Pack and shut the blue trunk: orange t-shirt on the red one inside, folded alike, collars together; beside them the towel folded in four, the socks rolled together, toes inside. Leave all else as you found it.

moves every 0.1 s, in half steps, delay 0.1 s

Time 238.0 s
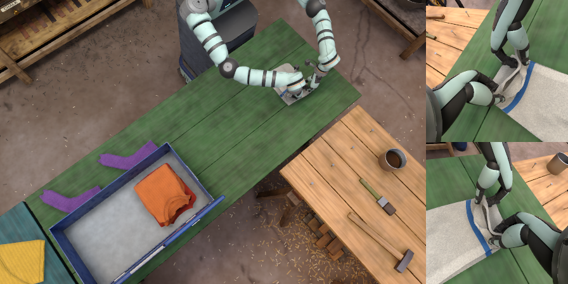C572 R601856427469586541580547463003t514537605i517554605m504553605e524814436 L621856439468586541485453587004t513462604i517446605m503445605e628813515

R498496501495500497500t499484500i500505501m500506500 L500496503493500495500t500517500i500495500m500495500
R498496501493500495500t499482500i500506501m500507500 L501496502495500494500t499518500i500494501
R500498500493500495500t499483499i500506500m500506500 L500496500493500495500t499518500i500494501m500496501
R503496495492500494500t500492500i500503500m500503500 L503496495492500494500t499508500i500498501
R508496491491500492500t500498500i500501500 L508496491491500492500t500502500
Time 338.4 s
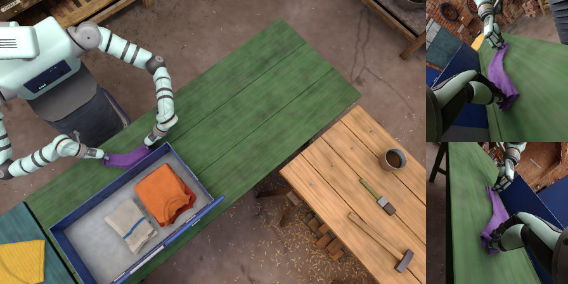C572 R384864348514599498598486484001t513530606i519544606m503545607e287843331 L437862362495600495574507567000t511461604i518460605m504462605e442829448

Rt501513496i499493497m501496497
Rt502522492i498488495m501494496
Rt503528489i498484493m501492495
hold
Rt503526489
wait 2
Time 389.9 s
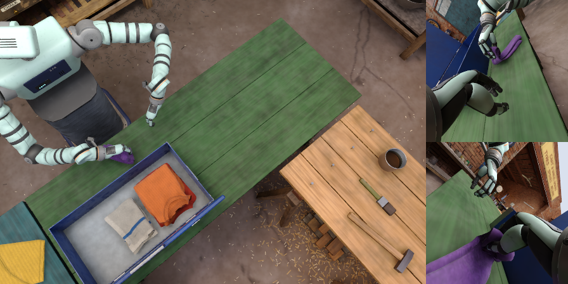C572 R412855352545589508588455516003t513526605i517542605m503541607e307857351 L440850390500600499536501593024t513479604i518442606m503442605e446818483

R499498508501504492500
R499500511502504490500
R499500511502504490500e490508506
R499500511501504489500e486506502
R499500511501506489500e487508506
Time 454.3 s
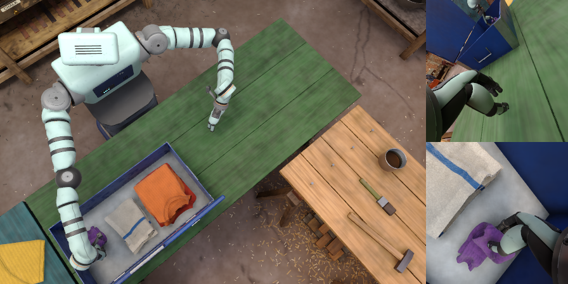C572 R385860253459575552546567441009t513529603i518551604m503552604e371802312 L508850383500600500537500593024t513479604i518442606m503442605e516817476

R493480514488500489500
R493476514486500486500
R496472508483500486500
R497470505482500484500
R497466505482500484500
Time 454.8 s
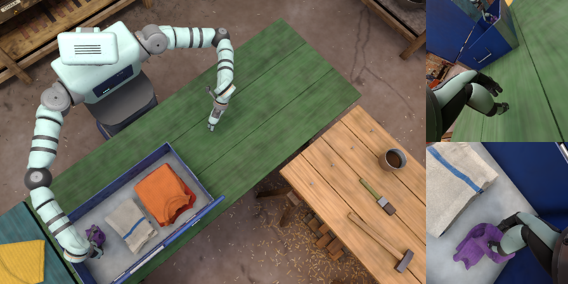C572 R385856254466584542552554434009t513529603i518551605m503551605e346792310 L508850383500600500537500593024t513479604i518442606m503442605e516817476

R495462507482500484500
R496460508480500483500
R498460510480498483500
R496458511482498484500
R497456513483498486500m501496499
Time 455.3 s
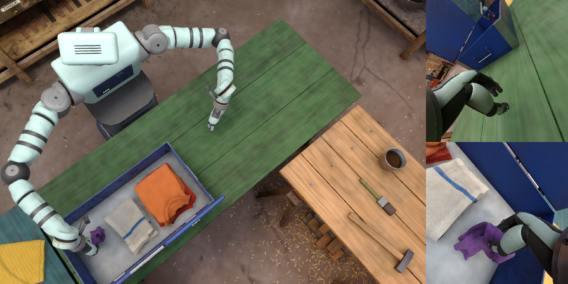C572 R385846255480595525559532426009t514530603i518551605m503552605e330785314 L508850383500600500537500593024t513479604i518442606m503442605e516817476

R500456516484498484500
R500458516486496486500
R499462514485498489500
R500466513488498489500
R501478510494498492500t500509498
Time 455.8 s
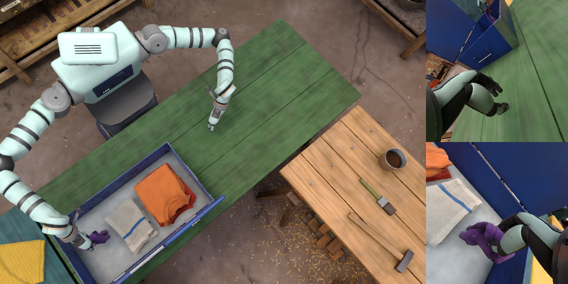C572 R385836257492599509564512424009t514530603i518551605m504552605e318780320 L508850383500600500537500593024t513479604i518442606m503442605e516817476

hold
hold
Ri499492498m500495498
R498496501
Rt501510497
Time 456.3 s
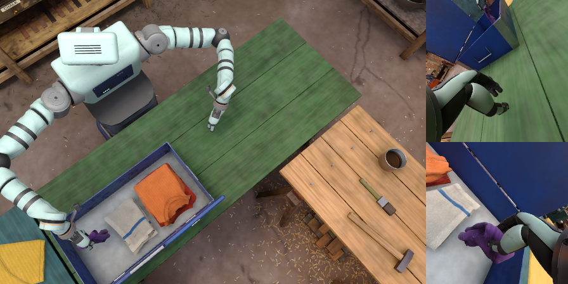C572 R385833258495600506565508424008t513530603i518551605m504551605e316779321 L508850383500600500537500593024t513479604i518442606m503442605e516817476

Ri500491497m500495498
hold
hold
hold
hold
Rm500495498
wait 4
R505476503497500500500
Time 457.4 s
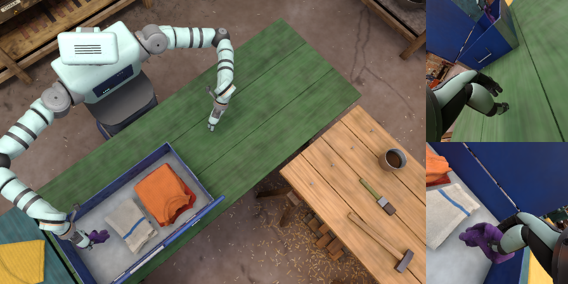C572 R385833258495600506565508424008t514530604i518551605m503551605e316779321 L508850383500600500537500593024t513479604i518442606m503442605e516817476

R509454505496498498500
R512444508
R513442510497498497500
R516442510496496495500
R516446513497496497500
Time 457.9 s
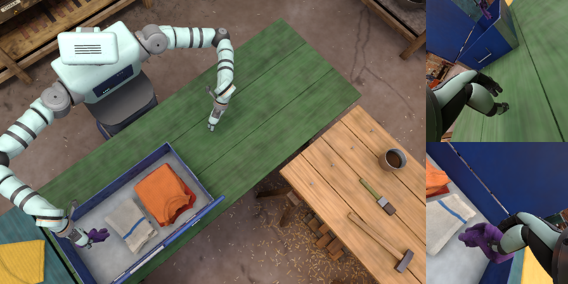C572 R388821259497600503566505425008t514530604i518551605m503551605e316776322 L508850383500600500537500593024t513479604i518442606m503442605e516817476

R518450516496496498500
R521456519495496497500
R524466522497496497500
R526474525499494498500
R530478530499492498500
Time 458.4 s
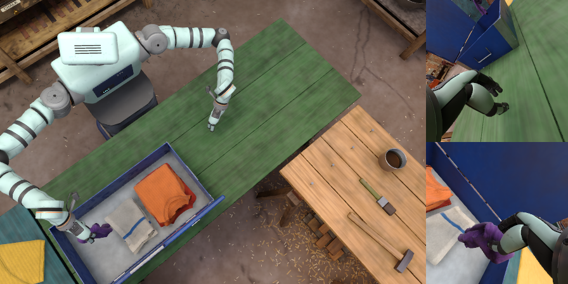C572 R395810264499600500569501428008t514530604i518551605m503551605e317774322 L508850383500600500537500593024t513479604i518442606m503442605e516817476

R534482534500490500500e515490496
R538484542502490499500
R541482549502490499500
R546482555500488500500
R550486560500488500500
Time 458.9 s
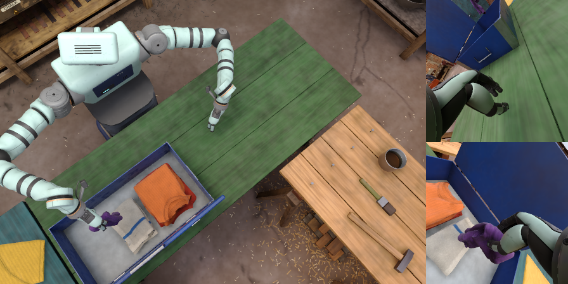C572 R405806275499600500576501435008t514530604i518551605m503551605e320772321 L508850383500600500537500593024t513479604i518442606m503442605e516817476

R551488564499488498500
R552488568500488500500
R553490570502490499500
R553490570502490499500
R551492570500488500500
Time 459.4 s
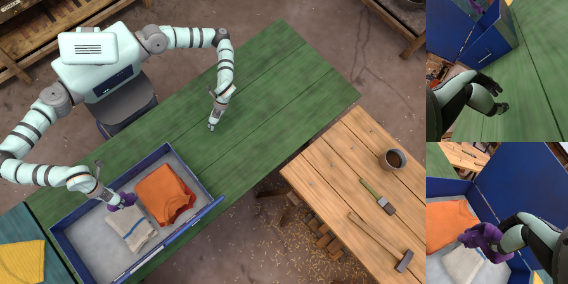C572 R420803293500600500582500443008t514530604i518551605m503551605e327770318 L508850383500600500537500593024t513479604i518442606m503442605e516817476

R551494570500488500500
R549496568502488499500
R549498568502488499500e549488493
R549498568500488500500
R551498570499488498500
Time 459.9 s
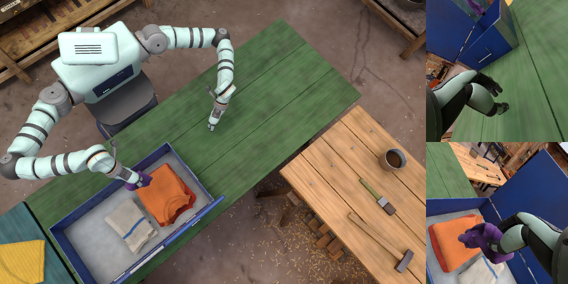C572 R435803312499600500588501452008t515530604i518551605m503550605e339768315 L508850383500600500537500593024t513479604i518442606m503442605e516817476

R552498571500490497500
R550500573502490499500
R548500572500490500500
R546500571500490500500
R542500569502490499500
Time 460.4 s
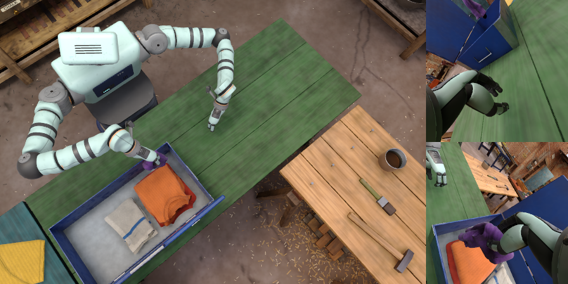C572 R449804331499600500592501461008t515530604i518551605m503550605e356765315 L508850383500600500537500593024t513479604i518442606m503442605e516817476

R538502567502490499500
R533502564500488497500
R527500561500490497500
R522502557500490500500
R517502554500490500500
